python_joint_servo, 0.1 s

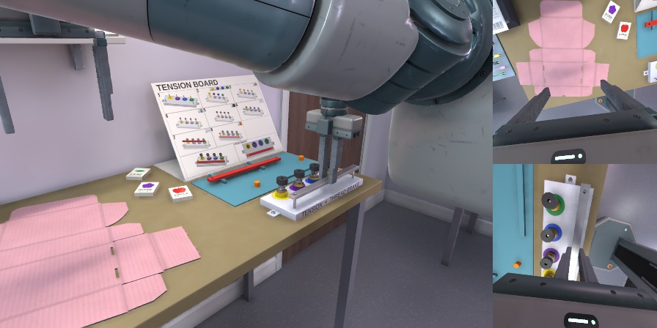R joints 78 29 -90 138 -102 94 12, 381 -88 58, 0 0 -100, -99 -11 0, 18. L joints 138 74 -123 113 106 -98 36, 471 473 271, 0 0 -100, 0 -100 0, 128. Torso joints 672. Base. Camera -106 539 380, 75 -56 -35, -60 -80 0
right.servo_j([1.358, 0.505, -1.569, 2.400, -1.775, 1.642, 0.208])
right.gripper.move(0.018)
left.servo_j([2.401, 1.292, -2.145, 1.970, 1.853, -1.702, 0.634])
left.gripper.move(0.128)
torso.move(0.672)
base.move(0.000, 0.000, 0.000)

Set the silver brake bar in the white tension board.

right.servo_j([1.336, 0.505, -1.587, 2.392, -1.810, 1.636, 0.201])
right.gripper.move(0.000)
